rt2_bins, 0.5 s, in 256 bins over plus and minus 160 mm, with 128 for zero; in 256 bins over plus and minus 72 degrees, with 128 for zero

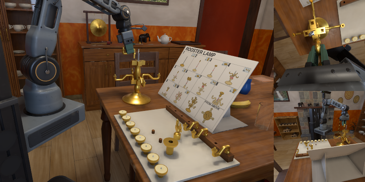R 495 -143 1053, 18 -20 -96, -73 -68 1, 12. Base. Camera -406 -669 1211, 83 44 -35, 48 -88 4

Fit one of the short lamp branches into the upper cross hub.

0 133 134 126 128 128 128 255 128 128 128
